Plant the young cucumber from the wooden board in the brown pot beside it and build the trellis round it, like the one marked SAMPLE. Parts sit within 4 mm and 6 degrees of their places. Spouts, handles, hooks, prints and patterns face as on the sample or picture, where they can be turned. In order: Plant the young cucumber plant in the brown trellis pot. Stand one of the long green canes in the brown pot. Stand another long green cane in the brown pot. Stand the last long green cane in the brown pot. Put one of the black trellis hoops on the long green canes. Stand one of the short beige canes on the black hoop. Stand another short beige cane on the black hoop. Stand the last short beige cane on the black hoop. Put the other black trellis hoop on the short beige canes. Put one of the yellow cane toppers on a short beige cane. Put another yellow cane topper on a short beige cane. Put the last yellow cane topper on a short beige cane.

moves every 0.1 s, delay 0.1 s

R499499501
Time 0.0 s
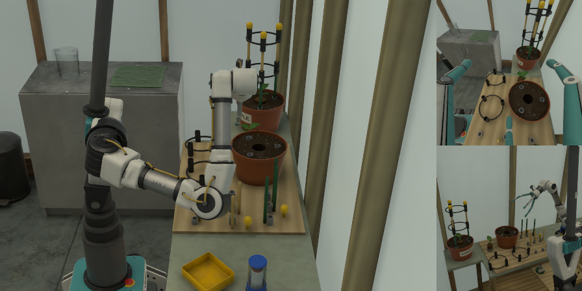C531 R515713698495557582589540477175t500404700i583548700m417548700e493745592

R498497501
R498492501e496492496
R497485501500500499500e493484494
R496477501e490475494
R496471501e489470495
R497467501e489465497
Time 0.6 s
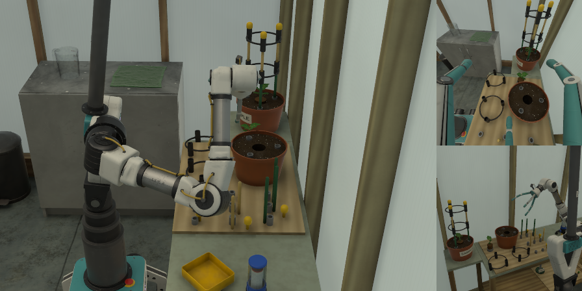C531 R515709698495557582589539477175t500404700i583548700m417548700e491741591

R498465502e489464497
R499467501e490465498
R499470501e490468498
R499472501e491470498
R499473501e491472498
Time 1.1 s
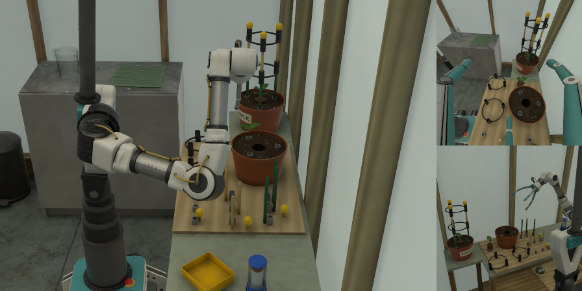C531 R514696698495557582589539478175t500404700i583548700m417548700e487726590

R499471501e492470499
R500471501e492470499
R500469502e493469499
R500472502e494471499
R499474502e494474499
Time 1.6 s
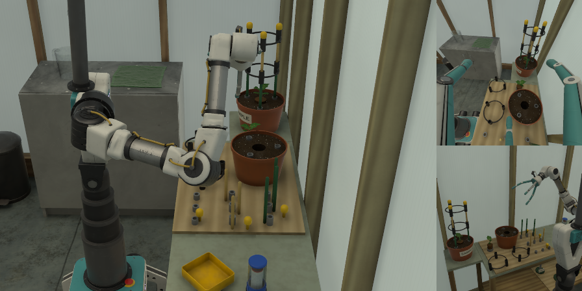C531 R514685698495557582589539478175t500404700i583548700m417548700e484714591

R499474501e494474499
R499471501e495471499
R499473501e495473499
R500473502e496473499
R500476502e496475499
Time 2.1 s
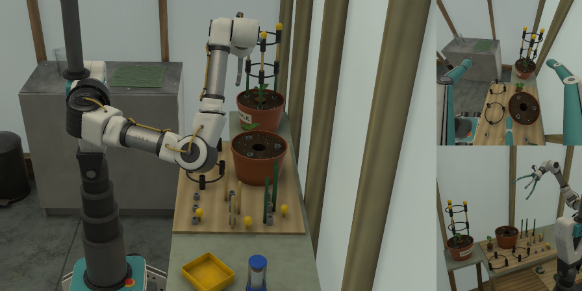C531 R515674698495557582589539477175t500404700i583548700m417548700e483702591

R500475502e496474499
R499476501e496475498
R499479501e496478497
R499485501500500501500e497485497
hold
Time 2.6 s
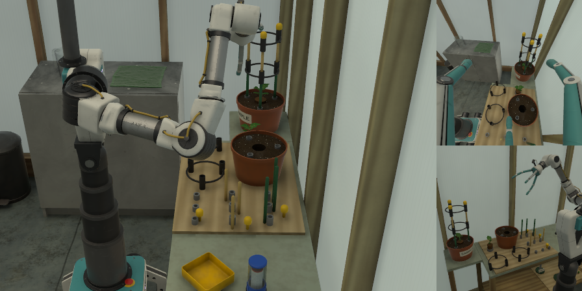C531 R515665698495557582589539478175t500404700i583548700m417548700e481692591

hold
hold
hold
hold
hold
R498502501498497498500
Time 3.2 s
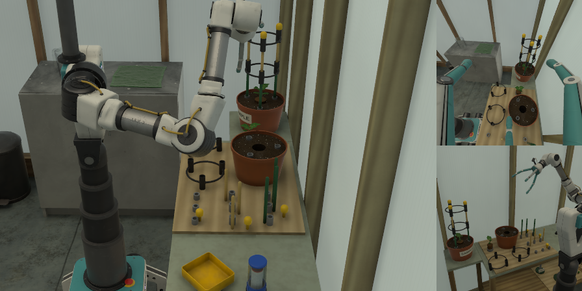C531 R515663698495557582589540478175t500404700i583548700m417548700e481689591

R497505501497494496500
R496509502495489493500
R496513502493485491500
R495515502491481489500
R495517502491480489500
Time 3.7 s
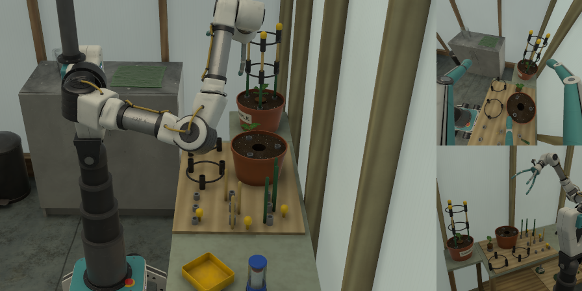C531 R514667698489562577594532487175t500404700i583548700m417548700e482689593

R494517502490479488500
R493518502490479488500e504488510
R493517502490479488500e501479503
R493518501491479488500
R493517501491479488500e498470497
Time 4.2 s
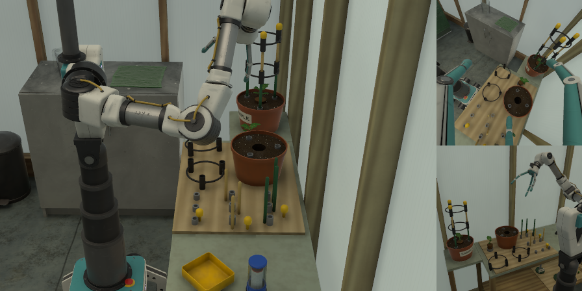C531 R512675697480575564598517512175t500404700i583548700m417548700e485684599

R493518501491479489500
R494517501490480488500e496469497
R493518502490480488500e497471500
R493518502490480488500e496469500
R492518502491479488500e498473504
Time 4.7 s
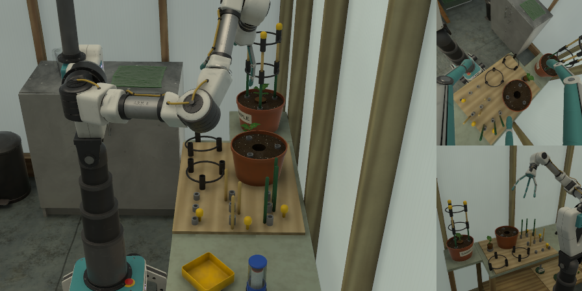C531 R509684696477585546592505538175t500404700i583548700m417548700e484673599

R492518502491479489500e497476504
R492518502491479488500e497478504
R492518502490480488500e497479505
R491518502490480488500e499483508
R491518502490480488500e498482507
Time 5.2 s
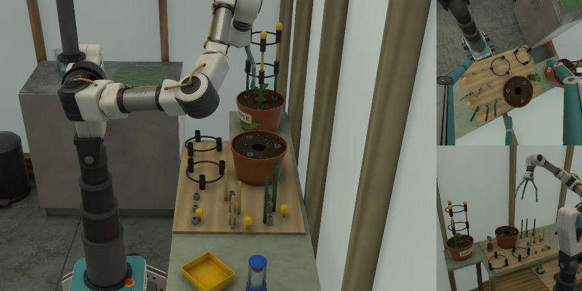C531 R507692695480594528578498563175t500404700i583548700m417548700e483663601

R491519502491479488500e498484506
R491519502491479488500e499489506
R491519501491479488500e498488505
R491519501491480489500e497486505
R491518501491480489500e498489505
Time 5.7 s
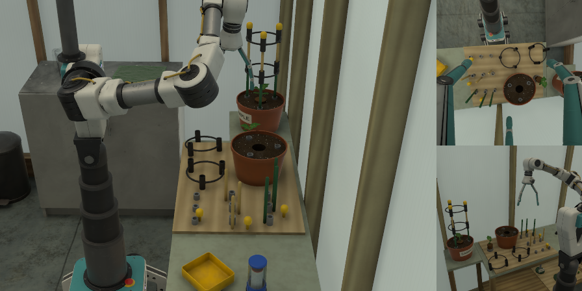C531 R505700694490599511556496583175t500404700i583548700m417548700e483657604

R492515502492483491500e499493505
R493512502494487492500
R495507502496492495500
R497503501
hold
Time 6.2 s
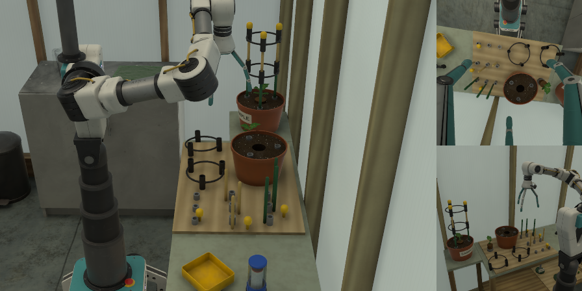C531 R503706694500600501539499592175t500404700i583548700m417548700e483654607

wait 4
R498498502
hold
hold
R498499502 B500504501
B499517505
B498533510
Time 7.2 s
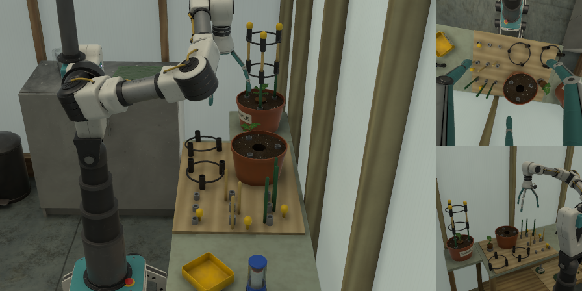C531 R503706695500600501538499593175t500404700i583548700m417548700e483653608

B497545513
B497547514
B498541513
B499526509
hold
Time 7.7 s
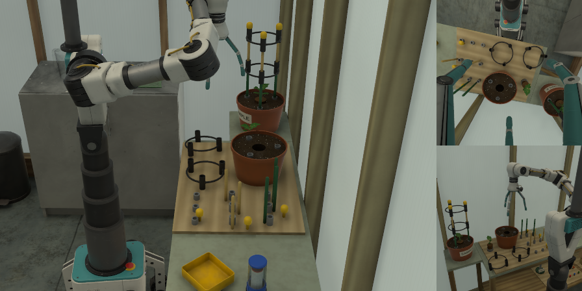C531 R499706727501600499533501594175t500404700i583548700m417548700e484653637

hold
R503504487t500501500i499500500m501500500 B500500500
R506512497501501500500t500507500i494497500m506497500
R511524518499504500500t500512500i490494500m510494500
R515534529499506500500t500511500i490494500m510494500
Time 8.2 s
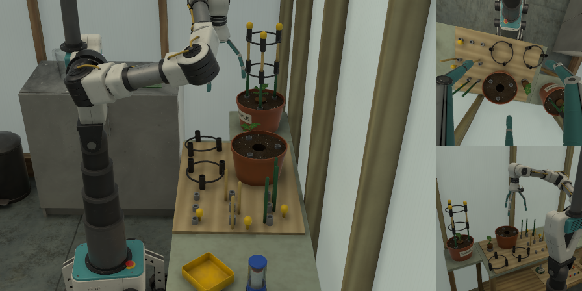C531 R500708724500600501534499594169t500409700i579546700m421546700e484654636

R521543528499510500500t500511500i491494500m509494500
R523547526500512499500t500511500i491494500m509495500
R522544522500512499500t500511500i491495500m509495500
R520539518501511499500t500511500i490495500m509495500
R520539519501511499500t500511500i490495500m510495500e506519517
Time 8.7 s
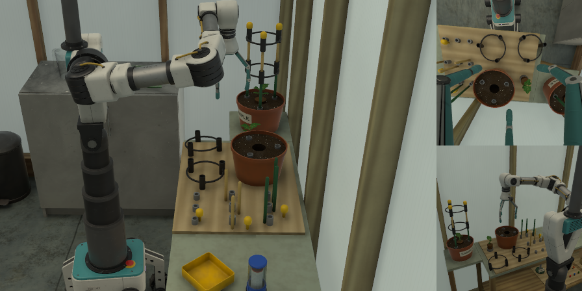C531 R509725735500600500546500589132t500429700i563536700m437536700e488662646

R522543521501512499500t500511500i490495500m510494500e506521520
R524547524501513500500t500511500i490494500m510494500e506524524
R524549525500513500500t500511500i490494500m510494500e505525526
R522544523500512499500t500502500i498499500m502499500
R520539520500511499500t500505500i494496500m506496500
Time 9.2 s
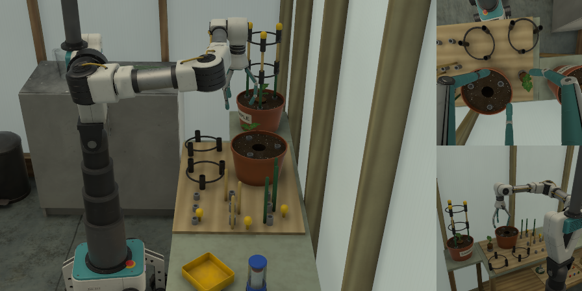C531 R519743743499600500561500579095t500447700i547527700m453527700e491671654

R520540520501511499500t500502500i498499500m502499500
R522544521501512499500t500505500i496497500m504498500
R523547523501511499500i496498500m504498500
R522545523500510499500t500508499i490494499m510494499
R518536519500508499500t500501500i498499500m501499500
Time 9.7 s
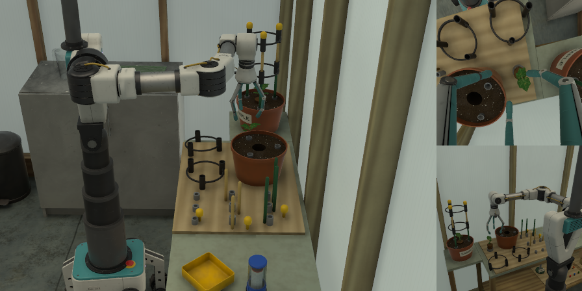C531 R528761751500600501572499569084t500451700i541524700m458524700e492681665

R513527514i503502500
R508515508501503499500i505503500
R503507504
Rt500499500
R499500501
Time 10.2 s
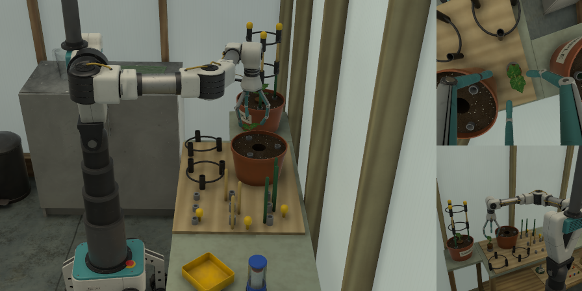C531 R533770756500600501577499564084t500452700i542524699m458524700e491688673

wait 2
R499503504t500505500i496497500m504498500
R500508507499501500500
R500516510t500505500i496498500m504498500e498507519
R501524511499502500500t500505500i496498500m504497500
R500532508t500505500i496498500m505497500
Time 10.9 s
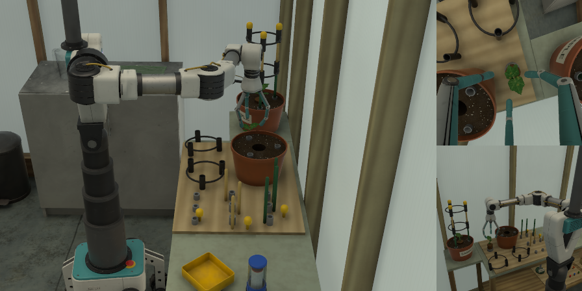C531 R533772757500600501577499564075t500456700i539522699m462522700e491689675

R499538505t500505500i496498500m505497500
R499540502t500505500i496498500m505497500
R498539502500500500500t500506500i496498500m505497500
R499532501t500506500i496497500m505497500
R499524501t500506500i496497500m499501500
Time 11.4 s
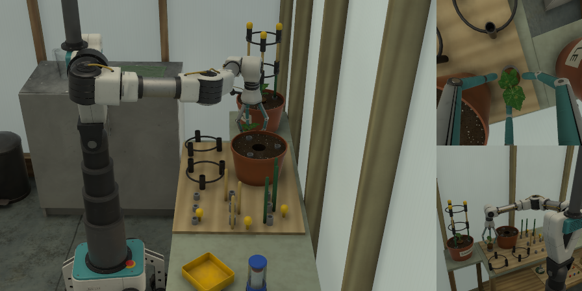C531 R534787759500600500578500563059t500465700i533519699m469517700e489697679

R499514500t500506500i496497500
Rt500506500i496498500
Rt500506500i495498500
Rt500504499i495497499m506496499
Rt500507497i490493497m512493497
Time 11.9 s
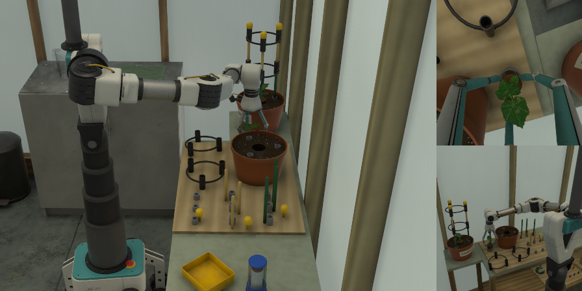C531 R534793759500600500578500563051t500473700i528517700m468518700e488701681

R499500500i490492497m512493497
Rt500507498m508496498
Rm507497499
hold
R499498501
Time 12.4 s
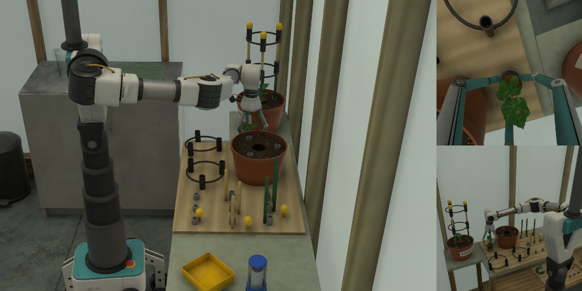C531 R534793759500600500578500563045t500474699i527516699m474515699e488701680

R499493501e501494504
R499484501
R499471501
R499457500
R499445499
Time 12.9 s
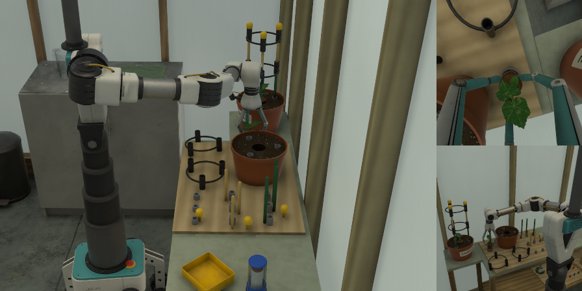C531 R534789759500600500578500563045t500474699i527515699m474515699e489698680

R499436496e505466492
R500432492e504462488
R501432486
R503439476
R504449466
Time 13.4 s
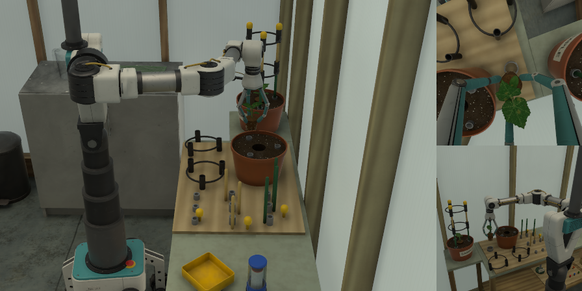C531 R534766757501600501578499563045t500474699i527515699m474515699e491685675

R506463455
R508477447t500506499i490492497e502487452
R509491440
R509501436499501501500
R508508439
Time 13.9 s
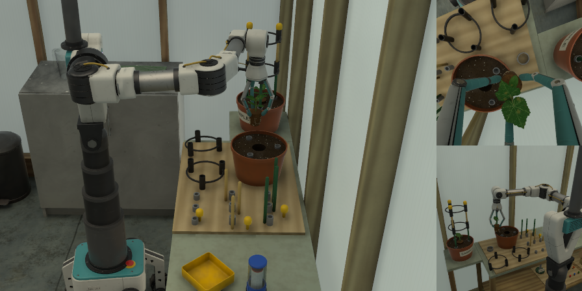C531 R537752739501600501578499563045t500474699i527515699m474515699e492677657

R507511446
R505511458
R503509470
R501505483
Re498498493
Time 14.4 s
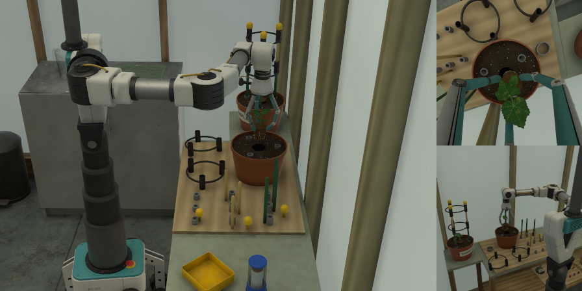C531 R540756718500600500578500562045t500474699i527515699m474515699e490680641

hold
hold
hold
hold
R498504501
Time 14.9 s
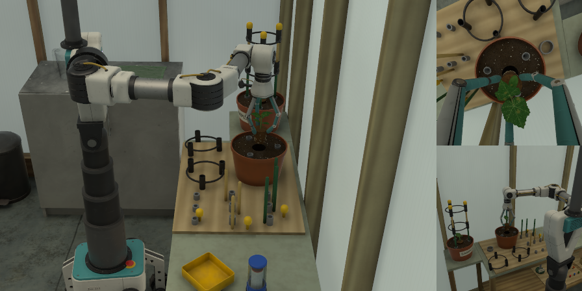C531 R540756716500600500578500562045t500474699i527515699m474515699e489679639

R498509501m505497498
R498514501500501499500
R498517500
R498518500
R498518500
